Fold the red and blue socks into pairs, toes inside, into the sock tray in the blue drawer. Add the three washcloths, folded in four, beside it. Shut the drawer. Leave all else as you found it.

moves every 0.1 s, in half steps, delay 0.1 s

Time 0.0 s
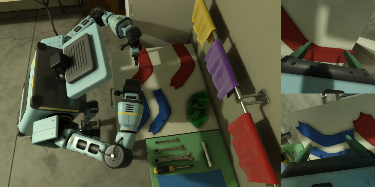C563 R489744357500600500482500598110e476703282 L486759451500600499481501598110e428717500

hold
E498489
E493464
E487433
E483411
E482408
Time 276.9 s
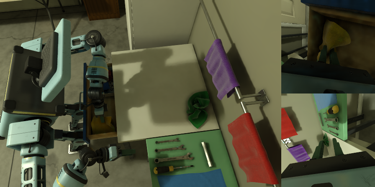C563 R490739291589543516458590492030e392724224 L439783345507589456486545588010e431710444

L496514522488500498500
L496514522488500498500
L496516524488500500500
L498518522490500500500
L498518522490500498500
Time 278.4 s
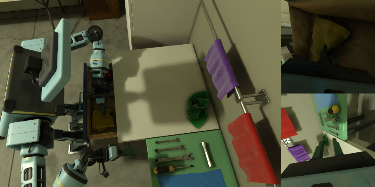C563 R490739292589543516458590492030e392724224 L436796362510575434489566574010e423726469

L500502502
hold
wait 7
L501500496
L501502494
L501504492
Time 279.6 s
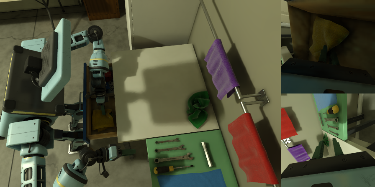C563 R490739291589543516458590492030e392724224 L436797362510574434489567573010e423727470

L502504490
L504504489
L504504489
L502506488
L502508488
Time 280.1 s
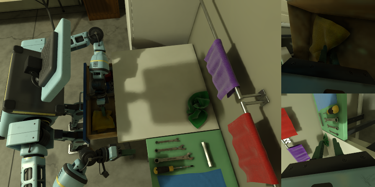C563 R490739291589543516458590492030e392724224 L437797360510574434489567573010e424728468

L504508491
L504506491
hold
L501506496
hold
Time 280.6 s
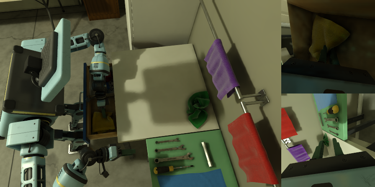C563 R490739291589543516458590492030e392724224 L438798358510574434489567573010e425729466

L500500500
L500502502
hold
L500504500
hold
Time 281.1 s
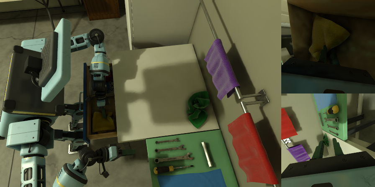C563 R490739291589543516458590492030e392724223 L438798358510574434489567573010e425730466

hold
L500504500500500500510
L500504502
L500504502502500502511
L500502502
L499504506502500500500
hold
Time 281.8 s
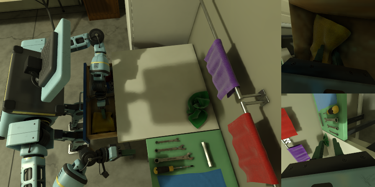C563 R490739291589543516458590492030e392724223 L438797357510574433489567573026e425729465

hold
L499504506
L498502512
L497500516
L497500514
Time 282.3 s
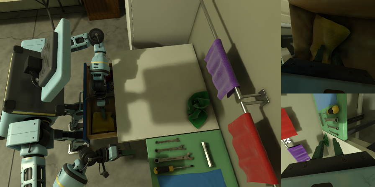C563 R490739291589543516458590492030e392724224 L438797358510574433489567573027e425729466

L498498512
L498496512
L498494512
L498496510
L498496510
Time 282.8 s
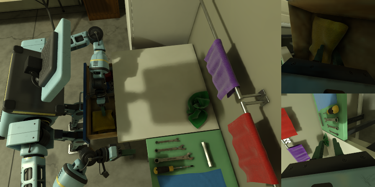C563 R490739291589543516458590492030e392724224 L437797362510574434489567573027e423728469

L498494510
L499492508
L499492508
L499492508
L498492510
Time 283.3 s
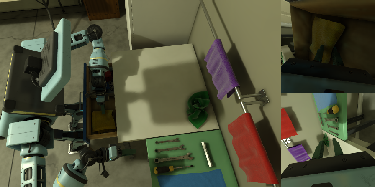C563 R490739291589543516458590492030e392724224 L437795364510574434489567573027e422726472

L498492510
L499494508
L499492508
L499492506
L499490506
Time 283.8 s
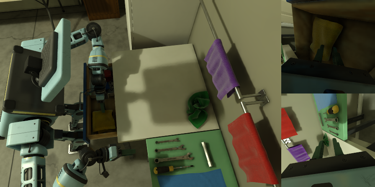C563 R490739291589543516458590492030e392724224 L436793366510574434489567573027e421724474

L499490506e497482504
L499490506
L499490506
L499490506
L499490506
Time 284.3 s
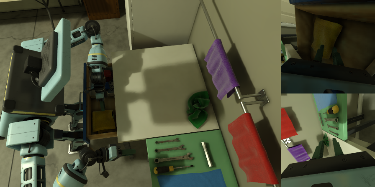C563 R490739291589543516458590492030e392723224 L436790368510574434489567573027e420721475

L499492506
L499492506
L499490506
L499488506
L499490506
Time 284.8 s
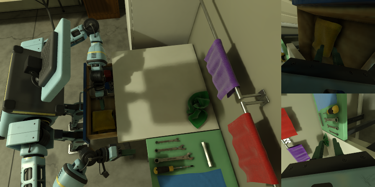C563 R490739291589543516458590492030e392723224 L436788369510574434489567573027e418719477

L499490504
L499490504
L499490504
L499490504
L499488504
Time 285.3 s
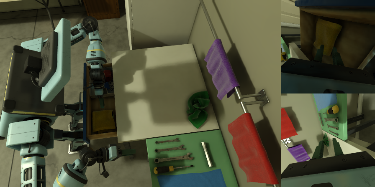C563 R490739291589543516458590492030e392723224 L435785371510574434489567573027e417716478

L499488504
L499490504
L499490506
L499490506
L499490504
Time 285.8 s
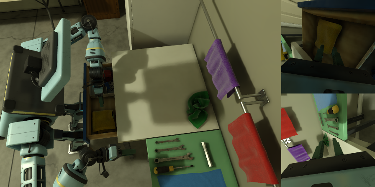C563 R490739291589543516458590492030e392723224 L435782372510574434489567573027e416714479

L499490504
L499488504e495484503
L499488504
L500490502
L500490502
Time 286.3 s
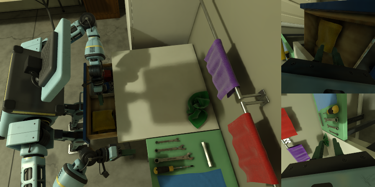C563 R490739291589543516458590492030e392723224 L435779373510574434489567573027e414711481

L499490504
L499488504
L499488504
L499488504
L499490504
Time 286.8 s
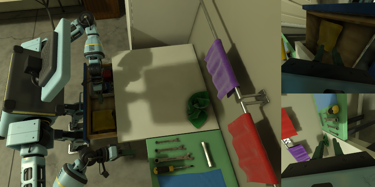C563 R490739291589543516458590492030e392723224 L435776374510574434489567573027e413710482

L500492502
hold
hold
R500500502500500500505 L502498500502502500507
R502496509501500496500 L504488509506504501500
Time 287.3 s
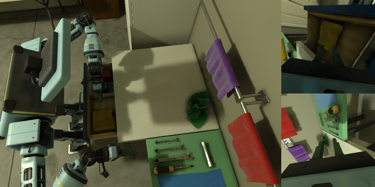C563 R490739291589543516458590492030e392723224 L435774374510574434489567573027e412709482

R505492517501500494500 L509474518514508501500
R507488526502500490500 L515456527522514500500
R508484532503500486500 L520444534527518499500
R510482536503500486500 L519440538529520499500
R509482538503498486500 L519442538531520500500e498454479
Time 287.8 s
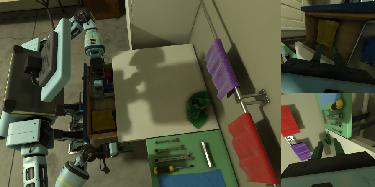C563 R492737296592536516465593494035e397724225 L438765380504583445497556583034e411702482

R512484537503498484500 L520448536533520500500e501452474
R512484535503500484510 L522452535531520500510
R512484535503500486500 L524462533531520498500e512476470
R512486535503500486500 L527470531529518495500e515488472
R512490533504500489500 L529476530528518491500e513490476
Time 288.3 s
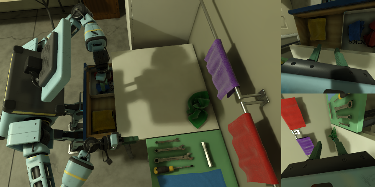C563 R495732306596523518477597495045e407725228 L443752390497595470514530594044e412692475

R511490530504500491500 L529478528527518485500e510492479
R511490530502500490500 L530478526526520480500e509496483
R513490531502500490500 L530480524524520482500e511502486
R513492531502500490500 L532484524524518482500e511502484
R513492531502500490500 L532484524526518482500e505490485
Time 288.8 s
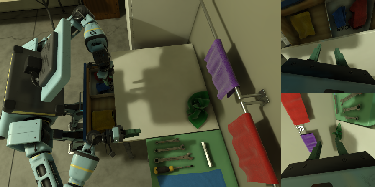C563 R498729315597513518487599498045e416726233 L451745397507600494533504594044e415691470

R513492531502500490500 L530484524526520482500e501484484
R513492529502500490500 L530484524526520482500
R513492529502500490500 L531486522526518482500
R513492527502500488500 L533484520524518482500e504494489
R513494529502500488500 L533484520524520482500e508504491
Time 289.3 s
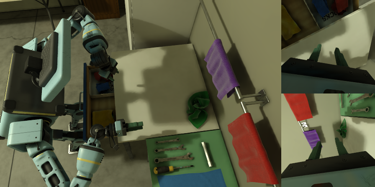C563 R501727323598504518496600499045e425729239 L459741403523596514547476585044e415688466

R513494531502500490500 L533486520524520482500e505502493
R513492529502500490500 L531486518526520480500
R513492527502500490500 L533486518526520480500
R513494527502500490500 L534486516524518482500
R515494529502500490500 L534486516524518482500
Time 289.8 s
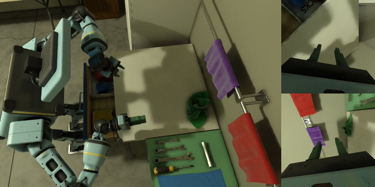C563 R505725330598494518506600501045e432731246 L468737408543585529555449567044e416687464

R515492529502500490500e524500525 L534484516526520482500
R513490527502500490500e522500524 L536484515526520482500
R515490527502500490500 L536482513524518482500e500500500
R515492529502500490505 L536482513524518482505e505512505
R515492529502500490500 L536482513524518480500e503510507
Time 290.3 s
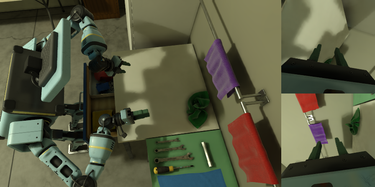C563 R509723337597485518514599503045e438733253 L476734412560571537555430545044e415685463

R517490530502500490500 L539482511520516477500
R517490528502500488500 L539480511517512473500e502512509
R517488528503500486500 L539478511514510470500e506522509
R517488530502500488500 L539480511510508467500e506524511
R517486530502500488500 L541478510510508465500e503512507
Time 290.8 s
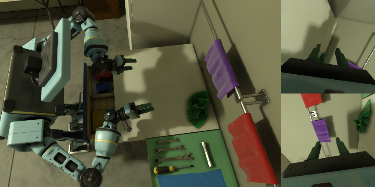C563 R514720346595474517526597505050e443735261 L488728416580546539540411521049e416689465

R517484528502500488500 L539476507510508465500
R519488528502500488500 L539476507512508468500
R519488530503500486500 L539478509512508468500
R519486528503500486500 L541478510510510465500
R519484528502500488500 L541478510510510465500
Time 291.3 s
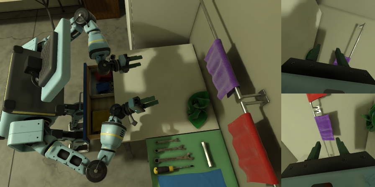C563 R518717353592464517535593506050e448737270 L497722418591518537515402511049e417692466

R521482528502500488500 L539476509512508468500e507510495
R521482528502500488500 L540476505512508468500
R521484528502502488500 L540476505510508465500e512530500
R521484528502502488500 L539478507510508465500e515546505
R521484530502500488500 L539478509510508465500
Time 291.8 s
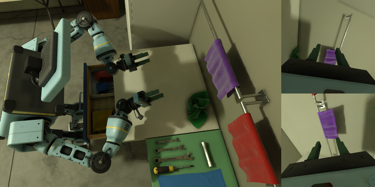C563 R524712360587454515546589508050e452738280 L508716420594485530484401500049e420697466

R521482528502500488500 L539476507512508466500
R521484528502500488500 L540480505512510468500
R521482528502500488500e511492541 L540480505512510468500
R521482528502500488500e509490540 L538482505512508468500
R518484522502500490500 L530484503509506475500
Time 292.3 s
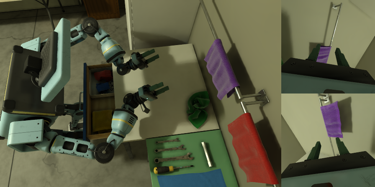C563 R530707369581443514556582510050e454738291 L520709423585451518452413492049e424706463

R512488512501500494500 L520486500505504483500
R505496507 L508494499502502490500
R502500502500500498500
L500500502
hold
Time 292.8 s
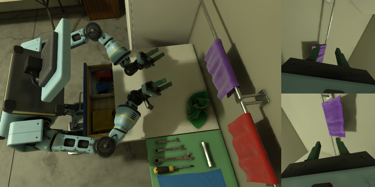C563 R533705372578438513561579510050e455737297 L525707423578438513439421490049e427710459

hold
R500500500 B503496500
B509490500
B516483500
B522477500
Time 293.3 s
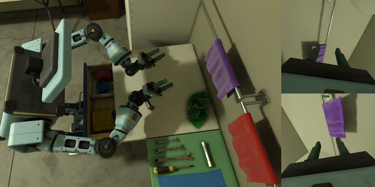C563 R535705371577438513561578510050e457737295 L527707421578438513439421490049e428710458

B526472500
B529469500
B531466500
B532466500
B531467500
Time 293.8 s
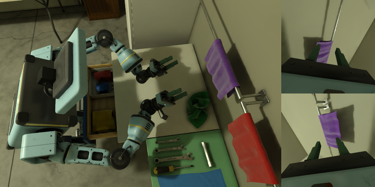C563 R553705357577438513561579510050e474737283 L545707408578438513439421490049e445710446

B528470500
B524473501
B519479501
B514485500
B508492499
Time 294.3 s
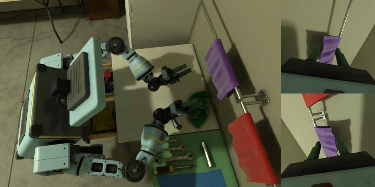C563 R569705345578438513561579511050e490737270 L561707396578439513439421490049e461710433

hold
hold
hold
hold
hold
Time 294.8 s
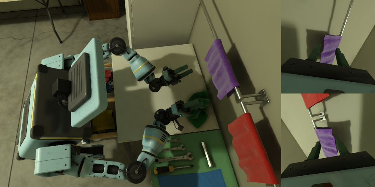C563 R570705345577438513561578511050e493737269 L562707396578438513439421490049e464710432

R500500500
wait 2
R510494502 L508494501
R518486503 L516486503
R528476505 L524478504
R535472507 L529472507
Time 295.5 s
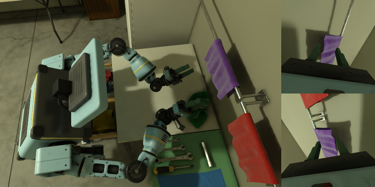C563 R572703345577438513561578511050e493736270 L564705396578438513439421490049e464710431

R537472507 L529472507
R533476506 L528474505
R530478505500500502500 L528478503
R528478505 L526478505
R526480505 L524482504
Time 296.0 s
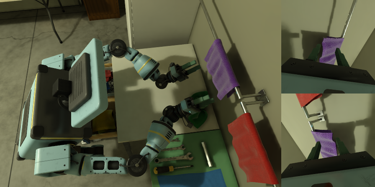C563 R581697346578438513561579511050e494732277 L572698397578438513439421490049e465709427

R524482504 L522482504
R522482504 L520484504e506494481
R520484504 L520484504
R518486503 L518484503
R516488503 L516488503
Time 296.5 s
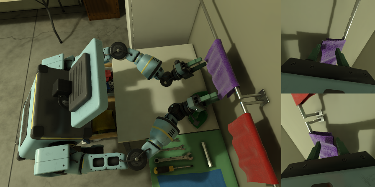C563 R587691348578438513561579511050e494729283 L577693398578438513439421490049e467709423

R512492502 L512492502
R506494501 L508496501
R502498500 L504498501
hold
hold
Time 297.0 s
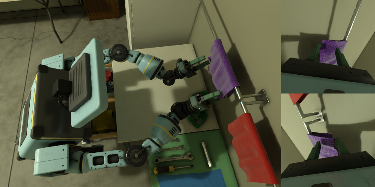C563 R590689348578438513561579511050e494727286 L580691399578438513439421490049e468710420

hold
hold
hold
L498500500
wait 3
L502502500
L504504501
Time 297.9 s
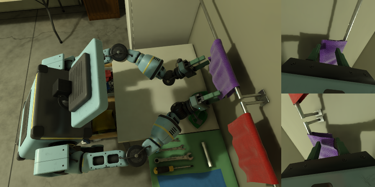C563 R590690348578439513561579511050e494727286 L580691399578438513439421490049e467710421

L506508501
L506510501
L506510501
L504506501
L502502500
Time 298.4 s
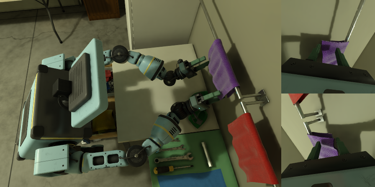C563 R590690348578439513561579511050e494727286 L581693399578438513439421490049e468712419

hold
hold
hold
hold
hold
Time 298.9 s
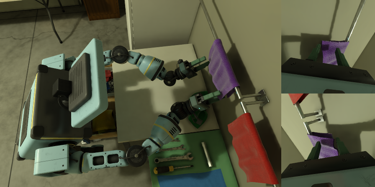C563 R590690348578439513561579511050e494727286 L582694399578438513439421490049e468712419

hold
hold
hold
hold
L500502500
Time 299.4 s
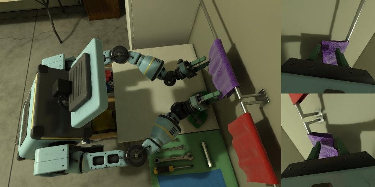C563 R590690348578439513561579511050e494727286 L582694399578438513439421490049e468712419

L498504500
L498508500
L498510500
L498508500
L498506500
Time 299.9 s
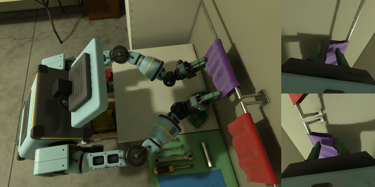C563 R590690348578439513561579511050e494727286 L581695399578438513439421490049e468712419

L500502500502500500500
hold
L500500500500500500500
hold
hold
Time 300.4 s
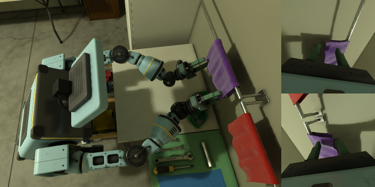C563 R590690348578439513561579511050e494727286 L581696399578438513439421489049e468713420

hold
hold
hold
hold
hold
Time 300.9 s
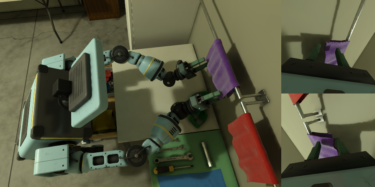C563 R590690348578439513561579511050e494727286 L581696399578438513439421490049e468713420

hold
hold
L506500501
L510498502
L510496502
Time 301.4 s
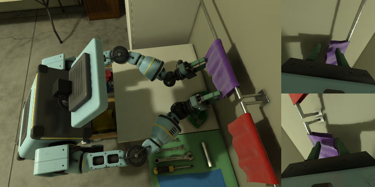C563 R590690348578439513561579511050e494727286 L582696399578438513439421490049e468713419

L506492503498500500500
L502488500
L500486500
L498486500
L496490499
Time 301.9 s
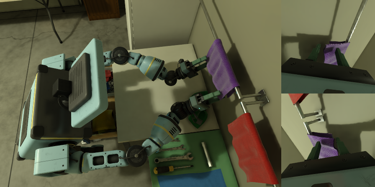C563 R590690348578439513561579511050e494727286 L583693400578438513439421490049e469713418

L498494500
hold
L500500500
hold
R500500500500500500490 L500500500500500500490
R502502500 L502502500
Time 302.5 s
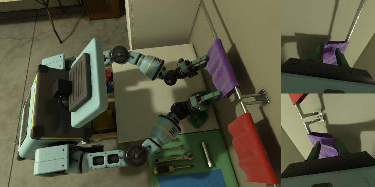C563 R590690348578439513561579511050e494727286 L582692399578439513439421490049e468712418

R504504501500500500485 L504504501500500500490
R506506501 L504506501
R506506501500500500490 L504506501500500500490
R504506503 L504506501
R504506503500500500490 L504506501500500500490
